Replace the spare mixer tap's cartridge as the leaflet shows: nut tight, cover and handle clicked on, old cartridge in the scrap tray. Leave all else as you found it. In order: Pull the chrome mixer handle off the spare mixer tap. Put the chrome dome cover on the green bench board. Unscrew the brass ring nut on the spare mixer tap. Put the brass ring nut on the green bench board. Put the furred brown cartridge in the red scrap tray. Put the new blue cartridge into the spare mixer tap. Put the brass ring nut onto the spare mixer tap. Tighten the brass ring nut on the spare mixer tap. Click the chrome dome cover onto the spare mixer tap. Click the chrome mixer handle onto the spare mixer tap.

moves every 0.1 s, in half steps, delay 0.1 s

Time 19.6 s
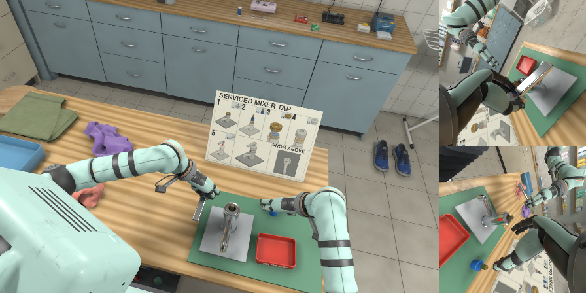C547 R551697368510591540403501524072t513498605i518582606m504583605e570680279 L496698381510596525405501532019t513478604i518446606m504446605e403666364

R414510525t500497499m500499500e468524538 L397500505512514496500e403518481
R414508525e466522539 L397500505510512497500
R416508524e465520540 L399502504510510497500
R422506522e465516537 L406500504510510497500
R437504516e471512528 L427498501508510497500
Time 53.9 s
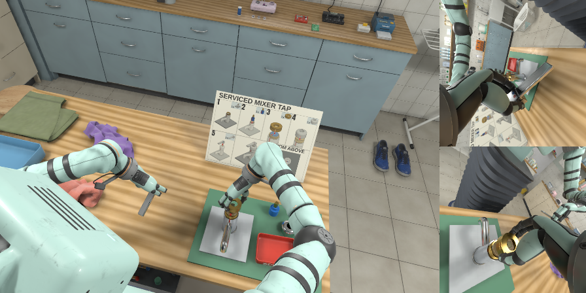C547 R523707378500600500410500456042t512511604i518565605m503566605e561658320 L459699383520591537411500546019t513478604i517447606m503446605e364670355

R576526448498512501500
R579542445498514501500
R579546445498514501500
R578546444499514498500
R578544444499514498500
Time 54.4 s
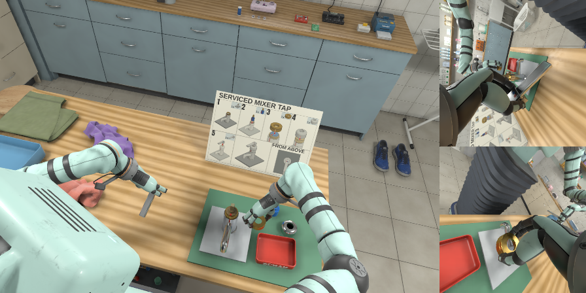C547 R542713364499600500406499467042t512511604i518565605m503566605e573660304 L460699383519591537411500546019t515479604i518447606m503447605e364670355

R578542444500514500500
R578544444500514500500
R579544445499514498500
R579544445499512498500 Lt504460479m501513494
R578544444502512499500
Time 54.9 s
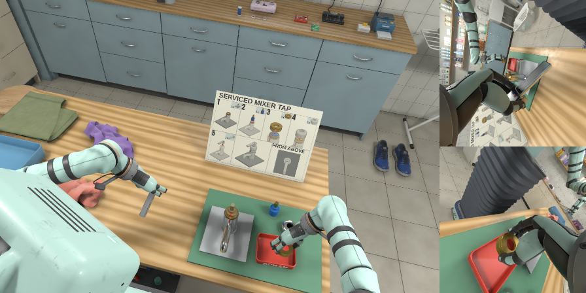C547 R564726349499600500402499480042t512511604i518565605m503566605e578663288 L460699383519591537411500546019t515479604i518447606m503447605e364670355

R573546447502514499500
R555552460499510498500
R535554473499506498500
R515546487t502521496m501491498
R502532496
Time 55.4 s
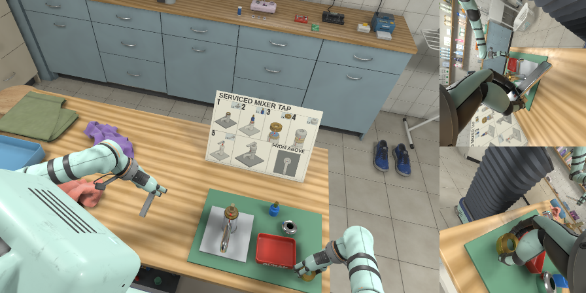C547 R582741337499600500400499490042t512511604i518565605m503566605e577668282 L460698383519591537411500546019t514479604i518447606m504447605e365670355

R497514500
Lt503460479
hold
hold
hold
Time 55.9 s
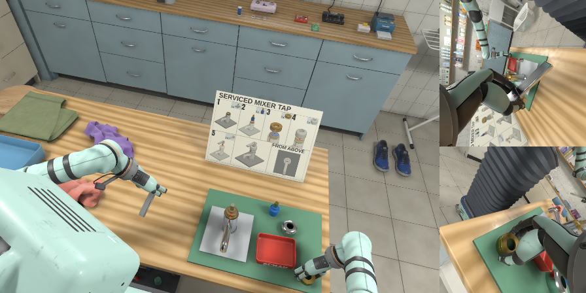C547 R583746336499600500400499490042t512511604i518565605m503566605e576671284 L460699383519591537411500546019t513479604i518447606m504447605e365670355

hold
R497496500
R496496501
hold
hold
hold
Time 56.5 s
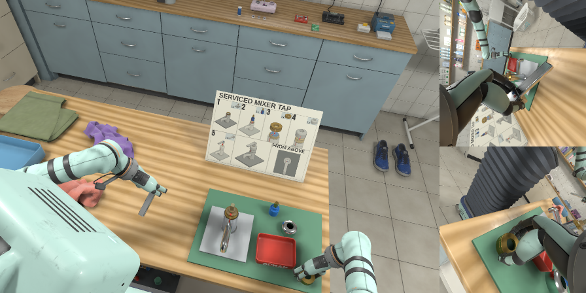C547 R582746337499600500400499490042t512511604i518565605m503566605e576671284 L460699383519591537411500546019t513478604i518447606m504446605e365670355

Rt501511499i499493499m500496499
Rt501500500i500499500m500499500
Rt500499500i500501500m500501500
Rt500499500i500502500m500502500
R499498498t500499500i500502500m500503500
Rt500498500i500503500m500503500
Rt500494500i500507500m500506500
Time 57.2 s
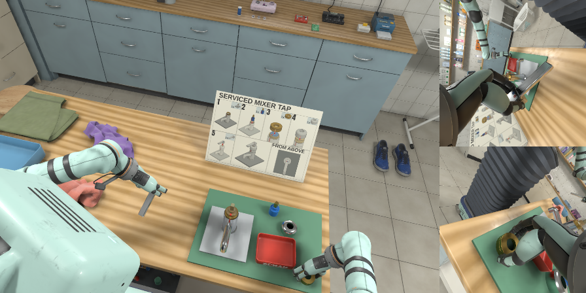C547 R582746337499600500400499490047t512508604i518567605m503569605e576671284 L460699383519591537411500546019t513478604i518447606m504446605e365670355

Rt500496500
hold
R496488498
R496462498
R497434500
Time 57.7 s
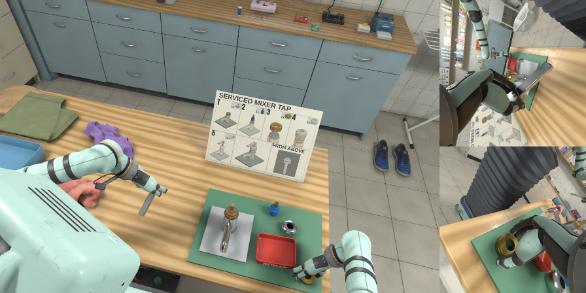C547 R582744337499600500400499490057t512504604i518574605m503574605e576670284 L460699383519591537411500546019t513478604i518447606m504446605e365670355

R494410502
R481402508503502500500t500505500i499496500m500496500
R453418524513508501500t500510500i499491500m500490500
R426440541521512502500t500513500i500488500m500488500
R413454550526512501500t500504500i500495500m500495500
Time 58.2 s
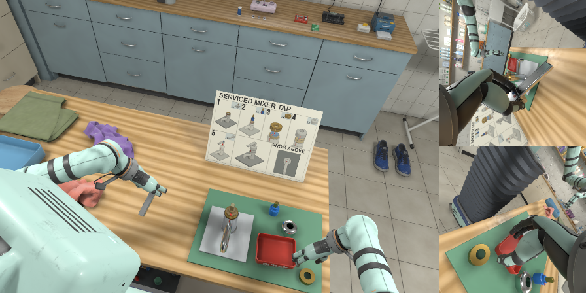C547 R575723341501600506400501494045t512510605i517568605m503568605e582659276 L460699383519591537411500546019t513478604i518447606m504446605e365670355

R408462554527514503500t501506499i500496499m500499499
R407466555527514503500t500501500i500497500m500497500e496510498
R407466555528514502500t500503500i500496500m500495500
R407466555527514500500t500503500
R407466555527514500500t501507499i500496499m500499499
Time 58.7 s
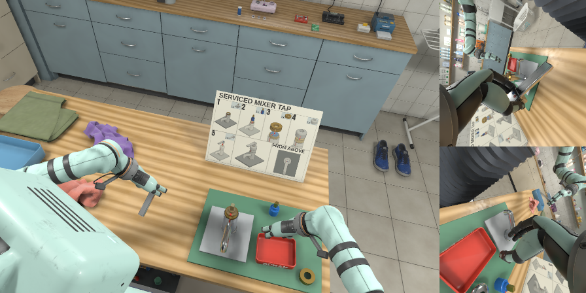C547 R551713357504595530400501507032t512517604i518561605m503561605e582660274 L460699383519591537411500546019t513478604i518447606m504446605e365670355

R405466556529514499500t500499500i500499500m500499500
R407466555528512497500t500502500i500498500m500499500
R410466553525512497500t500508498i500494499m500496499
R416470548523512498500t500500501i500501500m500501500
R435476537519510499500t500498501m500501501
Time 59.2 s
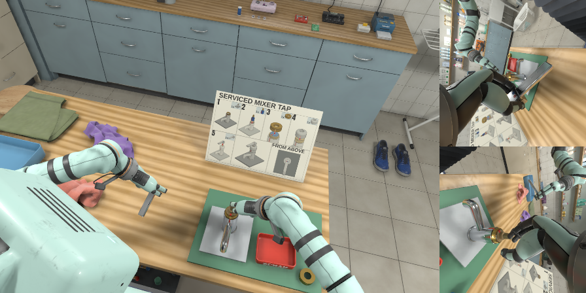C547 R527705373511586550402501520021t513523603i518556605m503558604e578667283 L460699383519591537411500546019t513478604i518447606m504446605e365670355

R458482523514506499500i500504501m500502501
R478490511t500498500
hold
R499496498
hold
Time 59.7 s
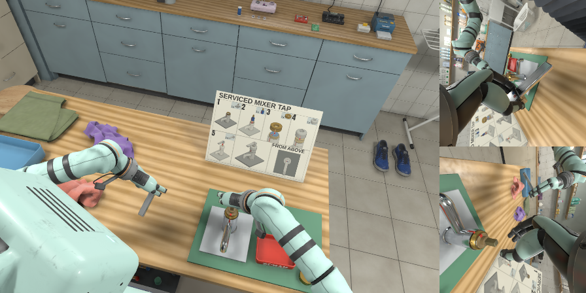C547 R520702378514582556403500523028t513519604i518560605m503560605e574671288 L460699383519591537411500546019t513478604i518447606m504446605e365670355

R499504498
R500526497502500499500
R502544499t500504500i500496500m500496500
R500542497t500510500i500490500m500490500
R500530497t500503500i500498500m500499500
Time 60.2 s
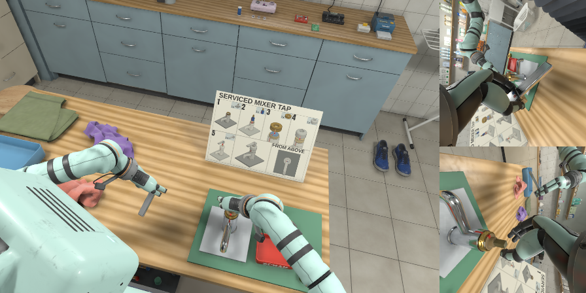C547 R520709378514581557403500523025t513521604i518558606m503558605e572674287 L460699383519591537411500546019t513478604i518447606m504446605e365670355

R499514498i500498500m500499500
Rt500503500i500495500m500496500
R498498497i500494500
Rt500505500i500493500m500494500
Rt500505500i500493500m500494500
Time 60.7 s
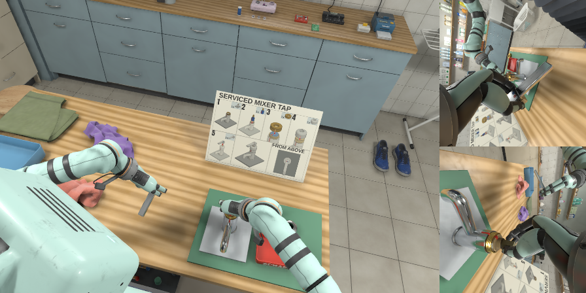C547 R520713378514581557403500523011t513527605i518550606m503551606e571676286 L460699383519591537411500546019t513478604i518447606m504446605e365670355

Rt500500499i500498500m500494500
Ri500499499
Rt501507498i500494498m500498499
Rt501513497i499492497m501499498
Rt501517496i499490497m501498498
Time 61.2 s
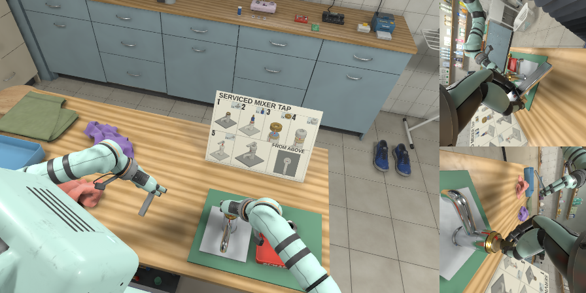C547 R520713378514581557403500523008t513526604i518547606m503547606e571676286 L460699383519591537411500546019t513478604i518447606m504446605e365670355

Rm501496497
Rt501514495
Ri499489496
hold
hold
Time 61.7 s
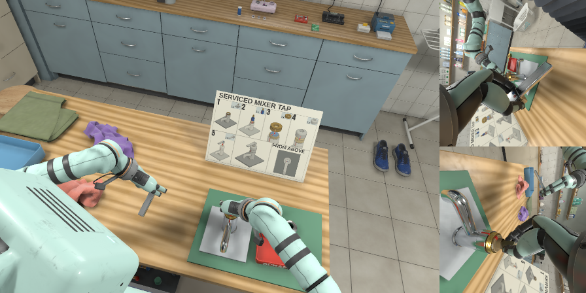C547 R520712378514581557403500523007t512528605i517547606m504548605e571676286 L460699383519591537411500546019t513478604i518447606m504446605e365670355

R499472498e502496503
R502446496
R519436489
R539442479
R561474466
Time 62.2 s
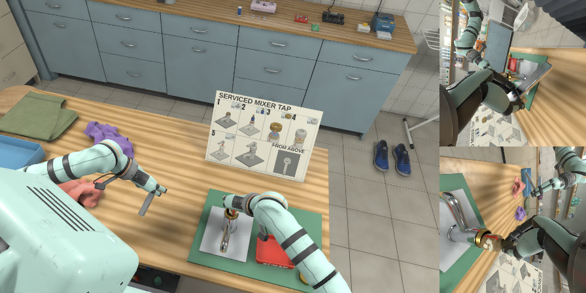C547 R523702377514581557403500523007t512528604i517547606m504548605e574672286 L460699383519591537411500546019t513478604i518447606m504446605e365670355

R577512457
R585528454
R586530452e512486432
R585530454
R582532456
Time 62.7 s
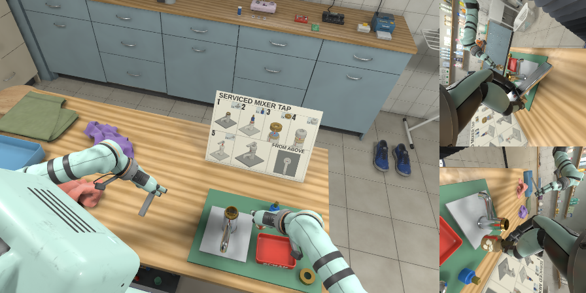C547 R545706365513581557403500523007t512528604i517547606m504548605e581664269 L460699383519591537411500546019t513478604i518447606m504446605e365670355

R569542462
R552554470
R529554482
R508542494
R499522498
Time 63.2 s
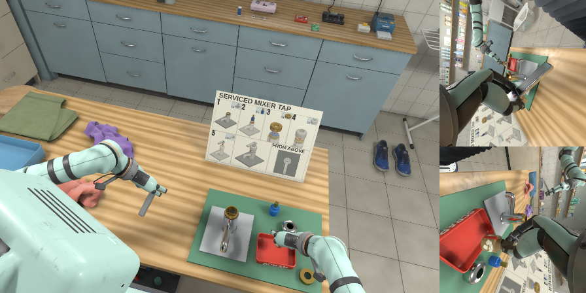C547 R559720357513581557403500523007t512528604i517547606m504548605e579667258 L460699383519591537411500546019t513478604i518447606m504446605e365670355

hold
R498498497
hold
R496500498t502514496i500490496 Li499529484m500513495
R496522498
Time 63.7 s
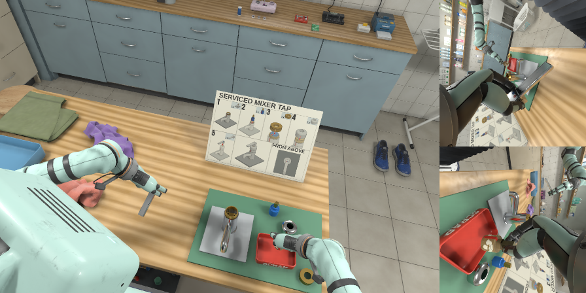C547 R559722357514581557403500523007t512528604i517547606m504548605e578669258 L460699383519591537411500546019t513478604i518447606m504446605e365670355

R497544500
R497544500
R498532497
R498516497
hold
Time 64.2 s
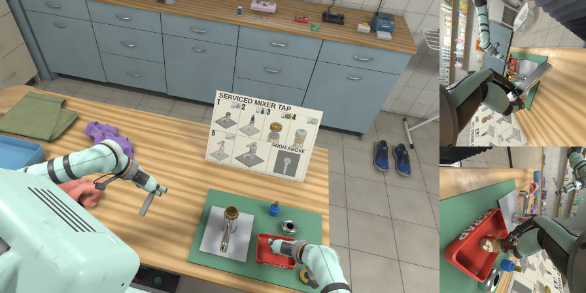C547 R559732357514581557403500523007t512527605i518546606m504548605e575675259 L460699383519591537411500546019t513478604i517447606m502446605e365670355

hold
Rt502511497i499493498m500497499
Rt501504499i500498499m500499500
Rt500499500i500501500m500501500
Rt500499500
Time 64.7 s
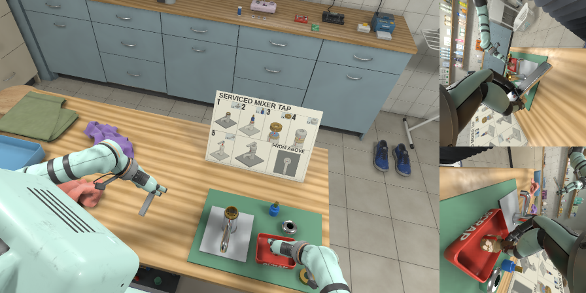C547 R559732357514581557403500523008t512527605i518547606m504548606e575676259 L460699383519591537411500546019t513478604i517447606m502446605e365670355

Rt500498500i500502500m500502500
Rt500498500i500502500m500502500
Rt500495500i500507500m500506500
Rt501491500i500513500m500511500
hold
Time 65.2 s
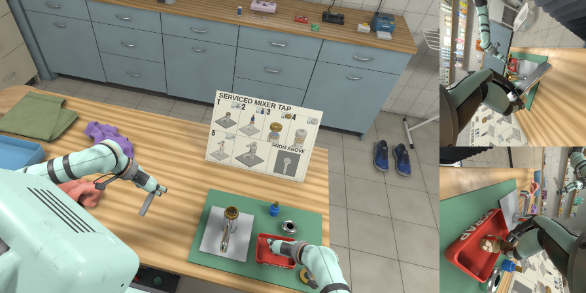C547 R559732357514581557403500523018t512522605i518552606m504553606e575676259 L460699383519591537411500546019t513478604i517447606m502446605e365670355

Rt501496499i499507499
hold
hold
R498468501
R498442504498504501500t500498500i500503500m500503499
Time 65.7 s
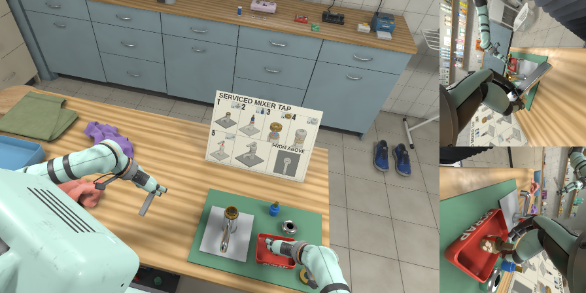C547 R559732357514581557403500523031t513517604i518561605m504561606e575676259 L460699383519591537411500546019t513478604i517447606m502446605e365670355

R499448513496522505500t500492500i500508500m500509499
R499464523494542509500t500491501i500509500
R498478531491562511500
R496488535489578515500e487524519
R496494542488588518500t500499500e457574526
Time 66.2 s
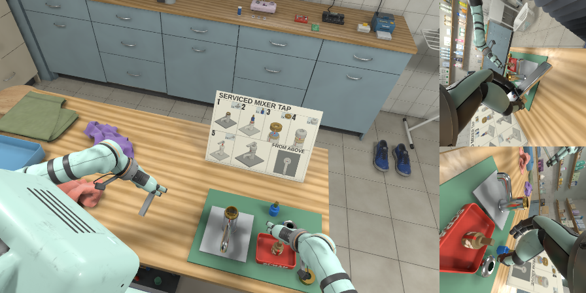C547 R560722363527586544418496558049t513509605i518570605m504570605e579668261 L460699383519591537411500546019t513478604i517447606m502446605e365670355

R502498548488594518500e437596543
R504498549489596515500e425592564
R504498549489596515500e420578580 Lt504460480m502514494
R504500549493594517500
R504502546499594516500
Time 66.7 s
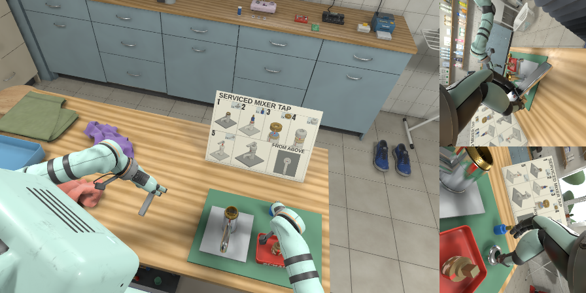C547 R561723375532595505493496600050t513508605i518571605m504570605e563689275 L460699383519591537411500546019t512479604i517447606m504446605e365670355

R504500544506594515500
R503502542513594515500
R503502542515594514500
R502502540514592512500
R501504536513584511500e448472582
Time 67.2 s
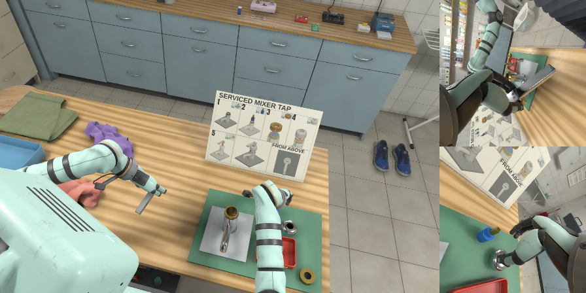C547 R563724387513599494574495567050t513508605i518571605m504570605e539697299 L460699383519591537411500546019t510479604i517448605m505446606e365670355

R501504532513574511500e469460574 Lt508460479i499528486m499514494
R503502525510562510500e472460564
R501500519507548507500
R499500513505534504500
R499498506502522503500
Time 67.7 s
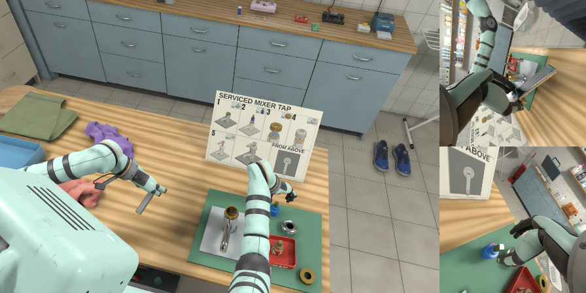C547 R563725396502600499599499513050t513508605i518571605m504570605e529688317 L460699383519591537411500546019t510479604i518448606m504446606e365670355

R498498501502510503500 Lt509459479i499528485
hold
R500498497500500500500
hold
hold
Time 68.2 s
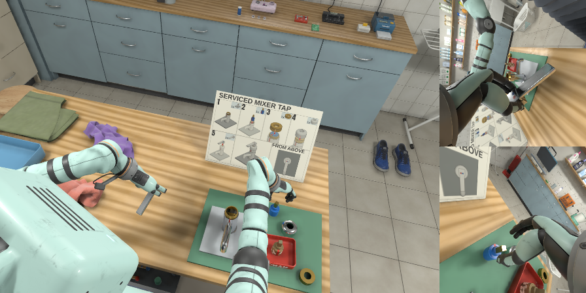C547 R563725397500600500600500506050t513508605i518571605m504570605e527686321 L460699383519591537411500546020t511479604i517448606m504446606e364670355

hold
hold
R502496496
hold
R502498496 Lt509459478
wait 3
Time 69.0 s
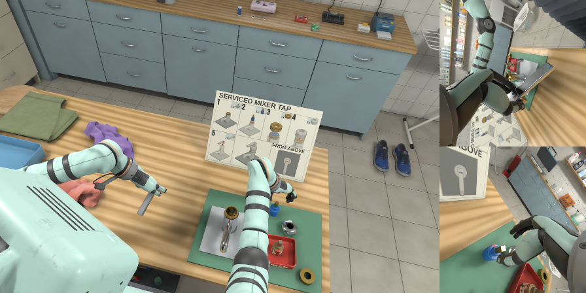C547 R564726396500600500600500506050t513508605i518571605m504570605e528686320 L460699383519591537411500546019t513479605i517448606m504447605e364670355

R494516495500496500500
R493536493500494500500
R495544494500494500500
R498546497500494500500t500502500i500497500m499498501 Lt503459479m500511495
R500538497500494500500t500508500i500495500m499495501
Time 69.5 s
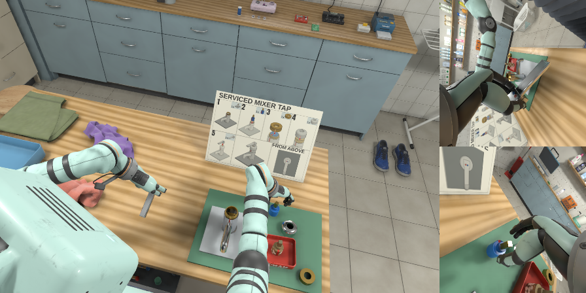C547 R563732396500600500600500509050t513508605i518571605m504570605e528687319 L459699383519591537411500546019t516479605i517447606m503448605e364670355

R500526497t500510500i500495500m500495500
R499512496t500504500i500495500m500495500
Rt500504500i500495500m500495500
Ri500495500m500496500
R499496498t500505499i500498500m500499500
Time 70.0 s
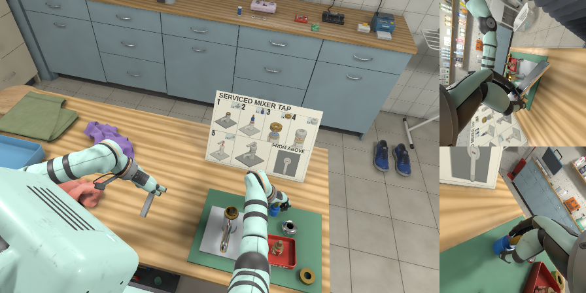C547 R563739396500600500599500512036t513516605i518564605m503564605e529688318 L460699383519591537411500546019t515479605i517447606m503448605e365670355

Rt500502500i500499500m500498500
Rt500503500i500498500 Lt502459479
Rt501510498i500492499m500496499
Rt502518495i500487497m500494498
Rt502520494i500487497m500493498
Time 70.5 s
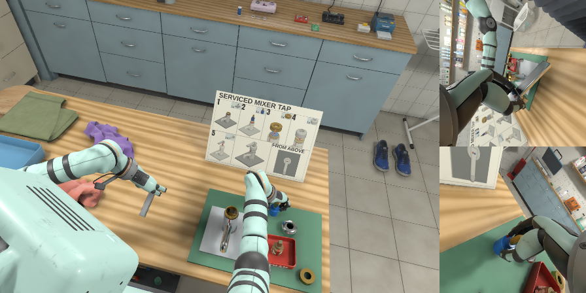C547 R562739396500600500599500512030t513518605i518561605m503561605e528688318 L460699383519591537411500546019t514479605i517447606m502448605e365670355

Rt502520494i499485496m500492498
hold
hold
R500468497t501513497i500489498m501495499
R498440497502498499500
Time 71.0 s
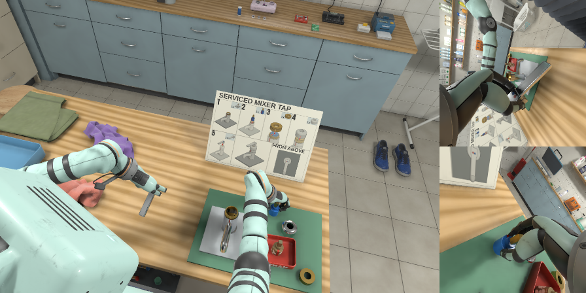C547 R562739396500600500599500512028t513520604i517561605m503559605e528688318 L460699383519591537411500546019t514479605i517447606m502447605e364670355

R488432494502486499500t500515496
R481436491500468500500t501517496i499488497m500494498e510518476
R479452488500444500500t501519495i499486497e537522459 Lt502459479m502512494
R475466486500424500500t502520494i499486496m500493497e553524444
R468474483498410501500m501493498e561518441
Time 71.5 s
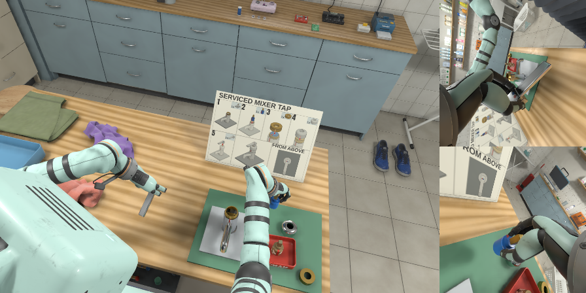C547 R559724395500600501594499535028t513519604i518560605m503559605e531692311 L459699383520591537411500546019t513479605i517447606m503447605e365670355

R466476483498404501500m501494498e566506445
R463474483500404500500
R462474481500404500500 Lt511461480m499516493
R460476482500402503500
R461474484500402503500e565460488
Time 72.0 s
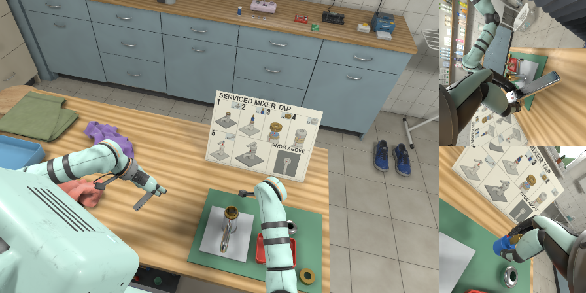C547 R549718390501600500532499595028t513519604i518560605m504559605e548694297 L460699383519591537411500546019t505477603i518448605m505444606e365670355

R463474483500402503500e554458500 Lt513461480i499527486
R464474481500404503500e535462514
R462474481500404503500e520466528
R461472484498402501500e510464542 Lt512460479
R461472484498402501500e501464553
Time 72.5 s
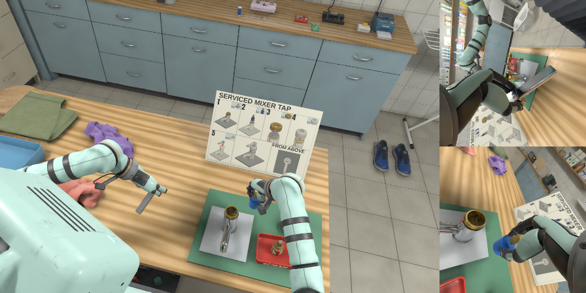C547 R538711386501600501444500583028t513519604i518560605m504559605e559684297 L460699383519591537411500546020t510479604i517448606m504445606e365670355

R461472484498404501500e493462559
R461474484498404501500e485458565
R461474484498404501500e479454567 Lt504459478i499528485m500512495
R464476484498406501500e474454566
R468480486498412501500
